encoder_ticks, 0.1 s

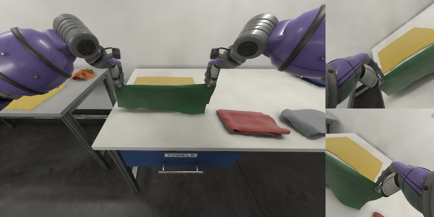R joints 147 50 -104 100 70 -64 57, 637 -200 946, 10 1 -100, 100 0 10, 1, tips 16 42 123, 21 59 125, 4 57 125, -12 53 122. L joints 118 45 -63 100 55 -84 48, 637 186 947, 9 0 -100, -100 1 -9, 2, tips 16 -40 123, 21 -58 125, 4 -57 124, -12 -52 122. Torso joints 278. Base. Head 0 40. Camera 209 0 1169, 76 0 -65, 0 -100 0
3721,2614,869,3183,2842,1323,2692,1,16,42,123,21,59,125,4,57,125,-12,53,122,3386,2565,1330,3182,2678,1097,2589,2,16,-40,123,21,-58,125,4,-57,124,-12,-52,122,278,0,0,2048,2049,2505

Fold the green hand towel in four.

3722,2600,876,3153,2844,1325,2673,0,16,54,118,21,49,122,5,53,123,-12,54,122,3395,2550,1334,3151,2673,1104,2571,0,17,-53,118,20,-49,122,4,-54,123,-12,-52,122,278,0,0,2048,2049,2505
